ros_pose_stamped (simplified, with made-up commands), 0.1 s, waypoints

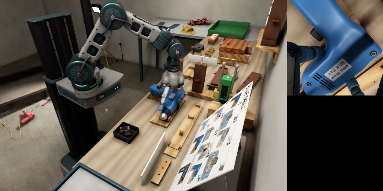R 478 183 66, -1 1 -100, 99 13 -1, 64, tips 0 -42 157, 123 0 138, 0 42 157, -125 0 137. Base. Camera 884 -537 624, -53 65 -55, 79 62 -3
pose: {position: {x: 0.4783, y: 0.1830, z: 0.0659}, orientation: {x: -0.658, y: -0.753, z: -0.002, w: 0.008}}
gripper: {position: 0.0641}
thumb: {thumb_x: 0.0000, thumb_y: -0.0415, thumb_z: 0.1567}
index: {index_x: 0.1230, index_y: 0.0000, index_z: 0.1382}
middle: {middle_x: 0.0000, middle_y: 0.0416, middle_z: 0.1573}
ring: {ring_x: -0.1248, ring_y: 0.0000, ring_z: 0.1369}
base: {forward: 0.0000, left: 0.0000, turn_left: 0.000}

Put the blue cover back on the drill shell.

pose: {position: {x: 0.4783, y: 0.1830, z: 0.0542}, orientation: {x: -0.660, y: -0.752, z: -0.002, w: 0.007}}
gripper: {position: 0.0496}
thumb: {thumb_x: 0.0000, thumb_y: -0.0019, thumb_z: 0.1387}
index: {index_x: 0.1249, index_y: 0.0000, index_z: 0.1363}
middle: {middle_x: 0.0000, middle_y: -0.0183, middle_z: 0.1155}
ring: {ring_x: -0.1251, ring_y: 0.0000, ring_z: 0.1366}
